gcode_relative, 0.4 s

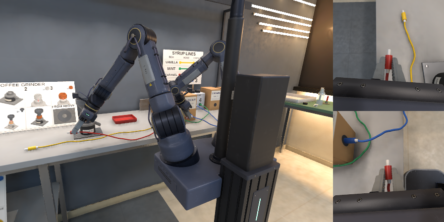R 379 -114 965, 7 -56 -83, -100 -10 -1, 14. L 377 525 971, 4 60 -80, 99 -12 -4, 14. Base. Camera -519 521 1293, 85 -45 -26, -46 -89 3

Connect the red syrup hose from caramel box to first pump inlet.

T1 G91 G1 X8.9 Y-58.1 Z35.3 A1.6 B-1.7 C12.0 S0.1
T2 G91 G1 X7.8 Y-82.0 Z34.9 A3.3 B4.2 C-11.5 S0.4
